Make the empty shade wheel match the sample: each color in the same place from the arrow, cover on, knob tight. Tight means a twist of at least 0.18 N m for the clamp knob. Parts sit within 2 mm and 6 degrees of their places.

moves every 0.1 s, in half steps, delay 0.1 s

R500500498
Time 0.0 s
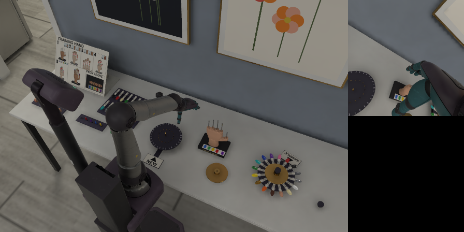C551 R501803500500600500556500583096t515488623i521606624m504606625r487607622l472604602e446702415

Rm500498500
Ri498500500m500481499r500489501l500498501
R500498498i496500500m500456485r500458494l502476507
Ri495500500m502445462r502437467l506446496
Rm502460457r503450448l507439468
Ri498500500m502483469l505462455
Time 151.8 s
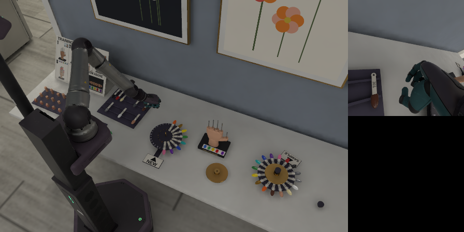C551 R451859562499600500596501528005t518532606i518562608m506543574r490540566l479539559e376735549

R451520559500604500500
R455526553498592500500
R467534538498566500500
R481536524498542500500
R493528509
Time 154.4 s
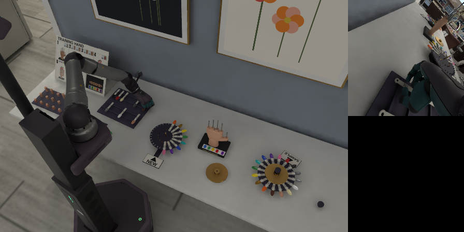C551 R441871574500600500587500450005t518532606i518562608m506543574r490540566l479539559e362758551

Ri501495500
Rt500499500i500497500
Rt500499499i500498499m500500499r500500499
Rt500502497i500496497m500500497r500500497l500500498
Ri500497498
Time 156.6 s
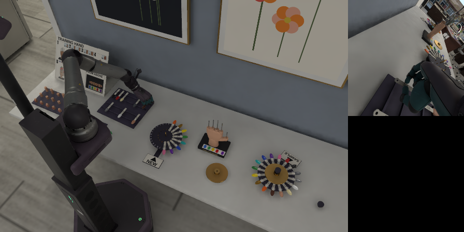C551 R442864573500600500589500455001t518535606i519557608m506545563r490542556l478541551e361751550

R531472455500406500500
R534476450500394500500
R536480448500388500500
R534484450500386500500
R534488450500386500500e636460494
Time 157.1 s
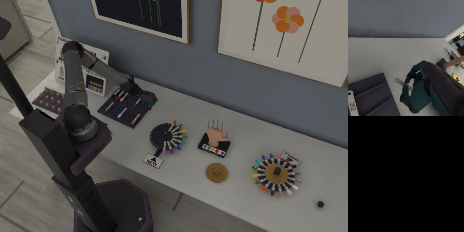C551 R448858565500600499598500518001t518535606i519557608m506545563r490542556l478541551e369737548

R532490449500386500500e638480492
R532492447502386500500e636500490
R532494447502386502500e632514487
R535496446502386502500e624530487
R537496444500386502500e615540483
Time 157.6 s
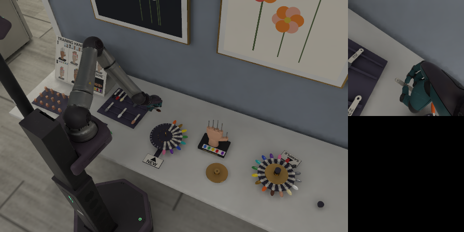C551 R455856555503600499554500584001t518535606i519557608m506545563r490542556l478541551e396732547

R537498442500386500500e603550484
R537500442500386500500
R537502442500384500500
R539502444500384500500
R541504444500384500500
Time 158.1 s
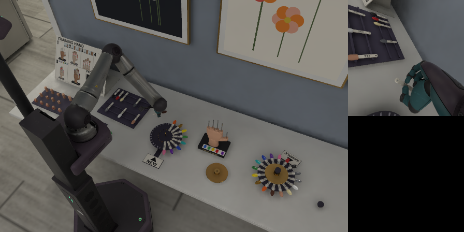C551 R462856545504600501475500597001t518535606i519557608m506545563r490542556l478541551e416741543

R541504444500386500500e554568484
R541506444500386500500
R536510448500390500500
R534512454500398500500
R527518463500418500500
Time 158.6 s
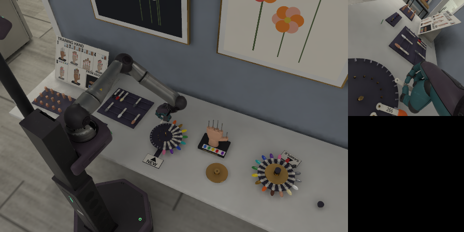C551 R470857534502600504412500547001t518535606i519557608m506545563r490542556l478541551e427754540

R519526474500444500500
R510526485500468500500
hold
hold
hold
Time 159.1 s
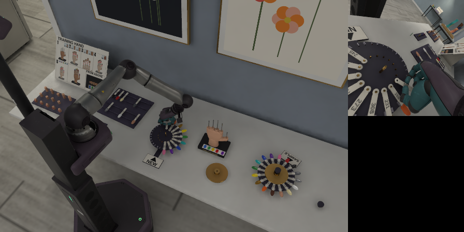C551 R474862529500600505400500508001t518535606i519557608m506545563r490542556l478541551e430762539

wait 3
R498500498
hold
hold
R498500500496498500500
R498502500492498501500
R498502500
R498504498
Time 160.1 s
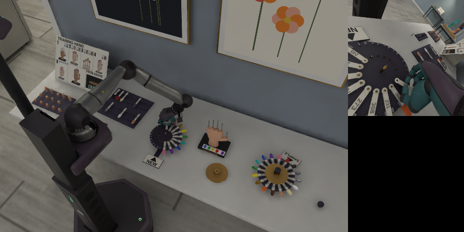C551 R474862528500600502400500507001t518535606i519557608m506545563r490542556l478541551e429762539

R498506498498500500500
R498510498496500500500
R498512498494500499500
R498512498
R500508500496500500500
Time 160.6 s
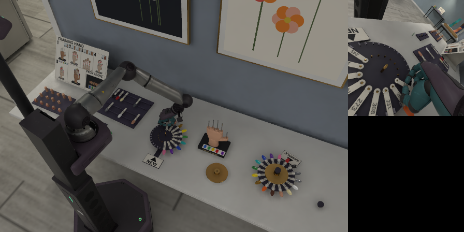C551 R474864528500600499400500507001t518535606i519557608m506545563r490542556l478541551e429764539

hold
hold
R498500498
hold
hold
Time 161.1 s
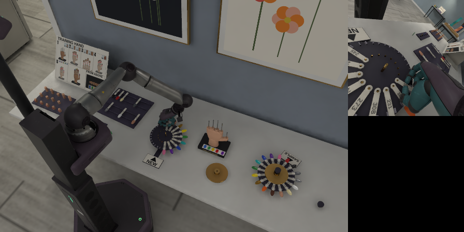C551 R474865528500600497400500507001t518535606i519557608m506545563r490542556l478541551e429765539

Rt500502499i500498499
R498498498t500501500i500499500
Rt500498500i500502500
Rt500496500i500504500
hold
Rt500499500i499503500m500499505r500498503l501498502
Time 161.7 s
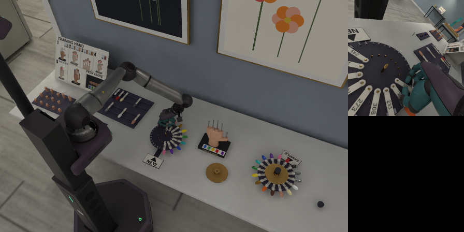C551 R473865528500600497400500507005t518532606i519559608m506545563r490542556l478541551e429765539

R500490500i499502500m500499506r500498506l501498505
R498478500500504500500m500500506
R492468503500520500500m500500505
R479470508500546500500m500499504r500500502l500500502
R464478512500574500500m500499504r500500502
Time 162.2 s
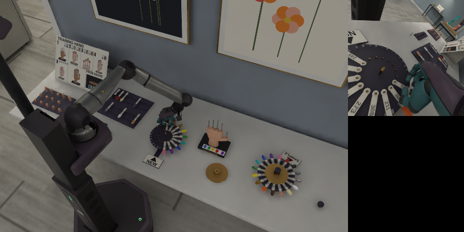C551 R473861529500600497401500512006t518532606i518562608m506544571r490540562l479539556e428763540

R456484517502596500500m500500502r500500502l500500502
R449488520502608500500m500500502r500500502e479444508
R447490520502614500500r500500502l500500502e473442509
R445492520500614500500e462442512
R447494520500616500500e456438511
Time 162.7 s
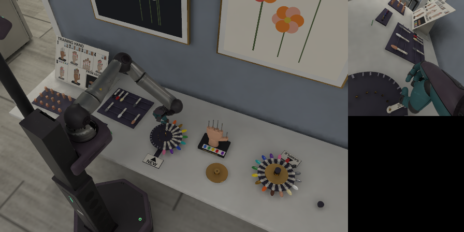C551 R464859533499600499433500574006t518532606i518562608m506543574r490540565l478539559e425752541

R447496522500614500500e448438512
R447498522500616498500e444440510
R447498520500614498500e430442514
R445500520500616498500e422446513
R446500518500614498500e403452517
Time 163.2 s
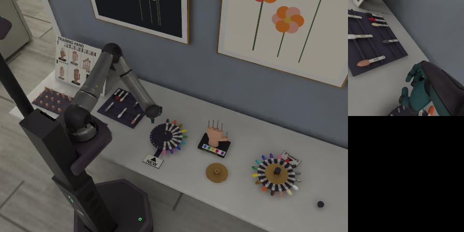C551 R453858538498600500510500600006t518532606i518562608m506543574r490540566l478539559e414739544

R445500520500616498500e387458515
R448502518498616498500e367466514
R447504520498616498500e349476512
R447506520498614498500e326492508
R445506520498614498500e305514499
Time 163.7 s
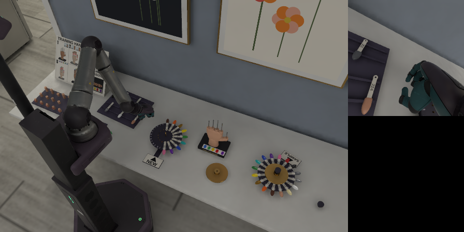C551 R442859542499600501580500559006t518532606i518562608m506543574r490540566l478539559e392731547

R445510522498616500500e280548486
R443512523500616500500
R444516528500610500500
R446518530500602500500
R459524525500582500500
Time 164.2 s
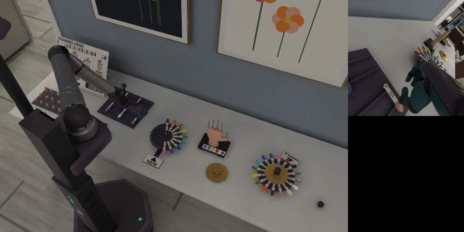C551 R431861546499600500598501481006t518532606i518562608m506543574r490540566l478539559e350741544

R474532517498556498500
R489532509498530498500
hold
hold
hold
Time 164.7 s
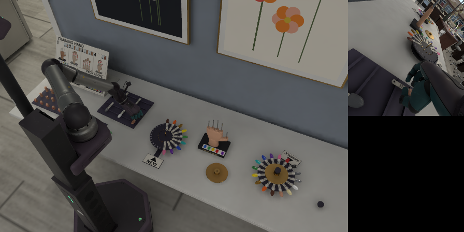C551 R426867549500600500587500450006t518532606i518562608m506543574r490540566l478539559e336758541

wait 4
R502498498
hold
hold
R500506498500500502500
R500512498
R500518498
R500518498
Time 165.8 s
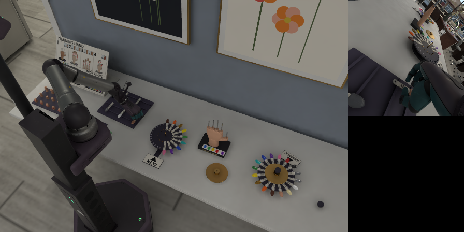C551 R427868549499600500587500450006t518532606i518562608m506543574r490540566l478539559e337758541

R500516498
R500512498
hold
hold
hold
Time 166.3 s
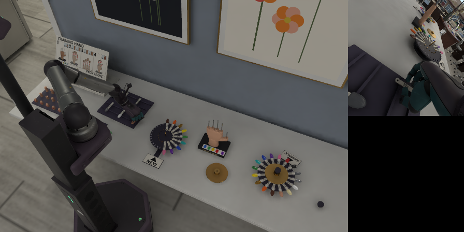C551 R427871549499600500587500450006t518532606i518562608m506543574r490540566l478539559e338761542

hold
Rt500505500i501495500
hold
Ri501495500
Ri500495500
Rt500499499i500498499
Rt500501498i500497497m500500497r500500498l501500498
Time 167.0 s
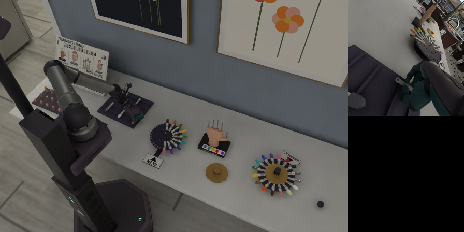C551 R427871549499600500587500450000t518536607i519558608m506543574r490540566l478539559e338761542

Rt501503497i501497497r500500497
Rt501505498i501496498m500500497l501501497
R500494498m500500497r500500497
R500488498m500500497r500500497l500500498
R500478498m500500497r500500497l500500498
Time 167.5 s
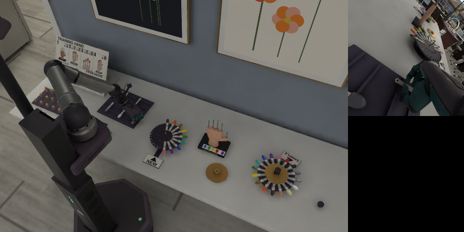C551 R427871549499600500587500450000t518535606i519557607m506543570r490540562l479540556e338761542

R500470496m500500497r500500497l500500498
R500472498
R500482498m500500497r500501497l500501498
hold
hold
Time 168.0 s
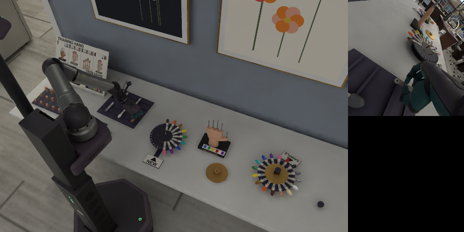C551 R427866549499600500587500450000t518535606i519556608m507544566r491540558l479540553e337757541

Rm500501498r499501499l500501498
hold
R500496496
R502488496500492500500r500502499
R507478495500482500500
R515472492500460500500
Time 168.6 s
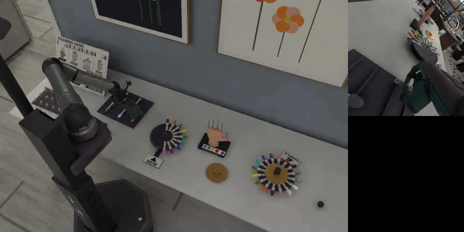C551 R427866549499600500587500451001t518535606i519557608m506545563r490542556l478542551e337756541

R524472485500438500500
R533474480500414500500
R537478476500398500500
R541480477500388500500
R539482478500384500500e719410520
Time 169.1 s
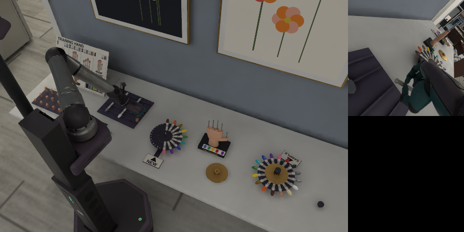C551 R432861546499600499600501494001t518535606i519557608m506545563r490543556l478542551e350740544

R536484482502384500500e701450506
R532488482502384500500e676482497
R533492478502384502500e660502493
R535494476502384502500e644516489
R537496474502382502500e631526485
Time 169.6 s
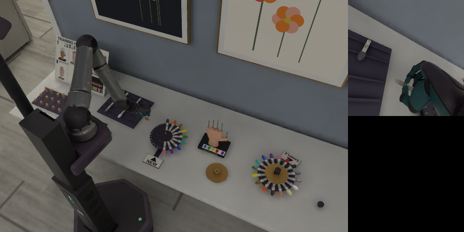C551 R440858543502600498571500570001t518535606i519556608m507545563r490543556l478542551e390728546

R540496472502382502500e613536485
R542498471500384502500e592542487
R542498469500384502500e578548489
R542500469500384500500e565552492
R542500469500384500500e555556494
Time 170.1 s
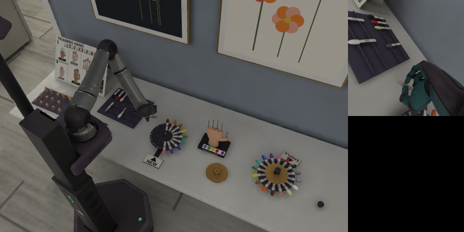C551 R448857539503600501496499600001t518535606i519556608m506545563r490543556l478542551e412735543

R544500469500384500500e545558497
R544500471498384500500
R543502473500384500500
R541504475500384500500
R541504475500384500500
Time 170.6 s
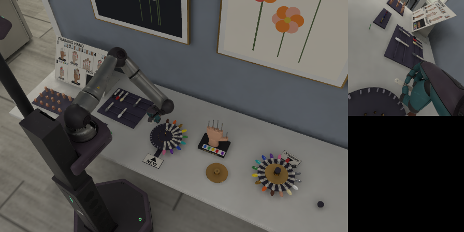C551 R457857533502600503423500563001t518535606i519556608m506545563r490543556l478542551e421746542

R541506477500384500500
R539506478500392500500
R534510482500404500500
R524518487500430500500
R513524489500456500500
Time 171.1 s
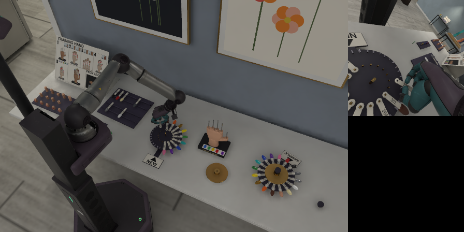C551 R465858529499600504401500488001t518535606i519556608m506545563r490543556l478542551e422756543

R507520495500478500500
R502512496
hold
hold
Rt500506497i500496499
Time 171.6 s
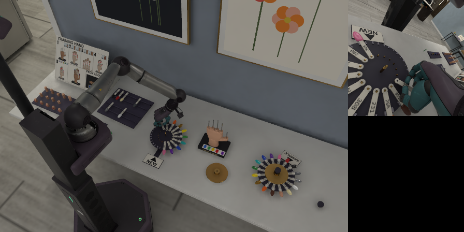C551 R467862528498600504405499468001t518535606i519556608m507545563r490543556l478542551e422760544

hold
R498500498502504500500
R498500498504508500500
R500502496506510501500
R500504496
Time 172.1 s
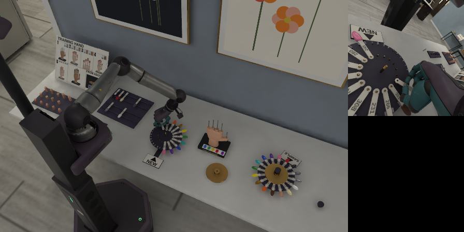C551 R466862528498600505405500470000t518536606i518557609m506545563r490543556l478542551e422760544

R500506498
R498508498498500500500t500504498i501494497
R498510500496500498500
R498512500492500497500
R500510500492500497500
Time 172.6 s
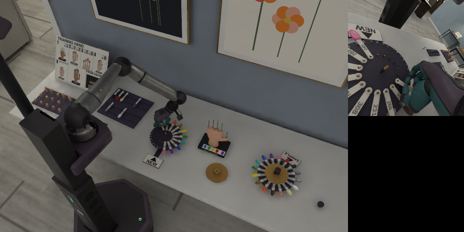C551 R467863527498600506404500473000t517535606i518557609m507545563r490543556l478542551e423760543

hold
hold
hold
R500498498508502503500
R500496496516504504500
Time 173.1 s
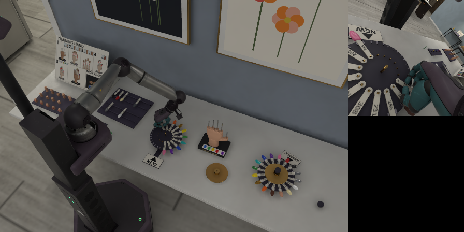C551 R467864527499600502404500473001t517535606i518556608m507545563r490543556l478542551e422762544

R500496496516504504500
hold
R498500498
R498502500
R498504498
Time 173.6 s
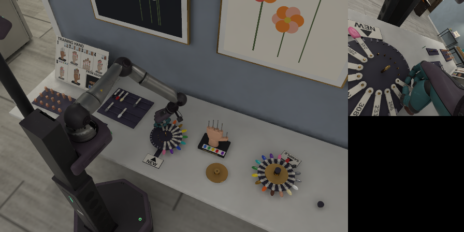C551 R467864527498600509403500474001t517535606i518556609m507545563r490543556l478542551e424760542

hold
R500502498
hold
hold
Rt501504498i501497498
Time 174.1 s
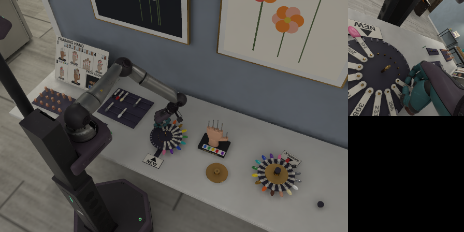C551 R467864527498600509403500475001t517535606i518556608m507545563r490543556l478542551e424760542

Rt500501499i500499499
Rt500499500i500501500
R498498498t500496501i500503500
Rt500496500i499504500
Rt500498500
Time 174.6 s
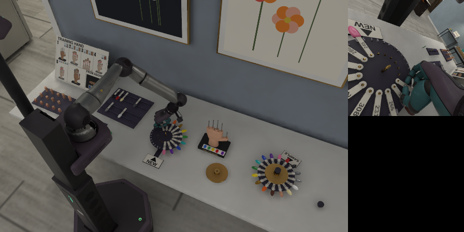C551 R467864527498600509403500475003t517533606i519557608m507545563r490543556l478542551e425760542

Ri499504500m500499503r500498502l500499502
Rt500501500i500502500m500500506r500499504l500499503
R500496500m500500507r500498507l501498506
R498484500500502500500m500500506l500500504e494496503
R496470504500508500500m500499505r500500504l500500502
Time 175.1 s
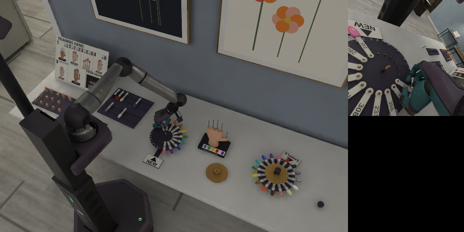C551 R466864527498600509403500474006t517532606i518562608m507544568r490542560l478540554e424760542

R482466516500530500500r500500502l500500502
R470468531500554500500m500500502r500500502
R454476545498578500500
R445480556498594502500r500499501l500500501
R440486561498602502500m500500501r500499501
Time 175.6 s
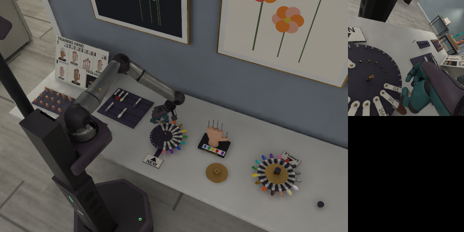C551 R464859531500600509400500493006t517532606i518562608m507543573r490541565l478540558e422754543

R438488561498606502500l501500501
R440492561498606502500
R440492561498608502500e443444509
R440494563500606502500l500499501e432442510
R440494561500606502500e427444507
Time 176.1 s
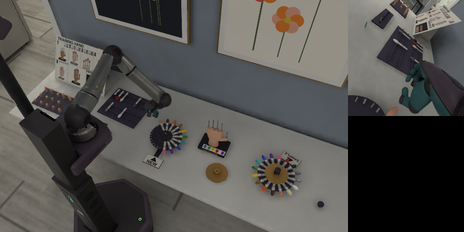C551 R451857545505600505427500568006t517532606i518562608m507543574r490540566l479540559e413742545

R440496561500606502500e421442505
R440498561500606502500e411448504
R440498561500606502500e399452502
R440500561500606502500e387460501
R441500559500606500500e375470497
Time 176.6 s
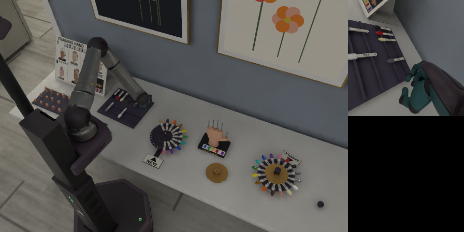C551 R439856559505600500495500600006t517532606i518562608m507543574r490540566l479539560e397731546

R441500559500606500500e360484495
R441502559502606500500e342502491
R440504561502608500500e325526485
R438506561502608500500e312552476
R438506563502606500500e309582467
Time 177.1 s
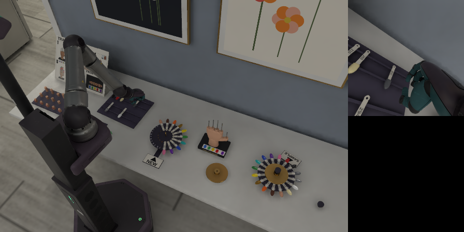C551 R427857571502600498566500575006t517532606i518562608m507543574r490540566l479539560e369728545

R436508565502606500500e323612463
R436508567502604500500e357626465
R435510569502604498500e402630474
R436514567502602498500
R443520560502598498500
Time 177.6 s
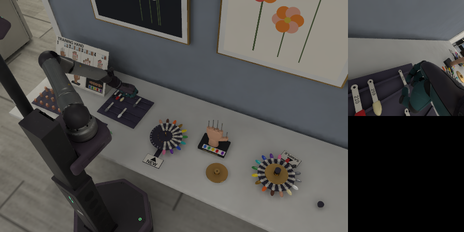C551 R414859585499600499600501507006t517532606i518562608m507543574r490540566l479539560e336747539

R452526551500586498500
R467534536500562498500
R481536522500538498500
R493528509
hold
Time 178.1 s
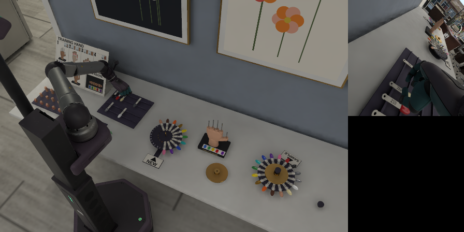C551 R405865595500600500588500453006t517532606i518562608m507543574r490540566l479539560e339765542

hold
R500500498
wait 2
R500506496500502502500
R500512496
R500518496
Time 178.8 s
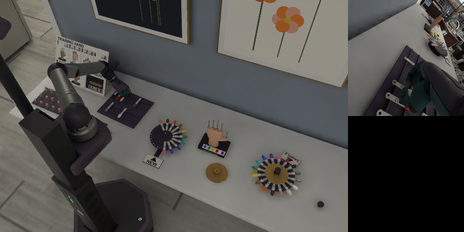C551 R404867595500600500587500451006t517532606i518562608m507543574r490540566l479539560e340767543

R500518498
R500516498
R500510498
R500506498
hold
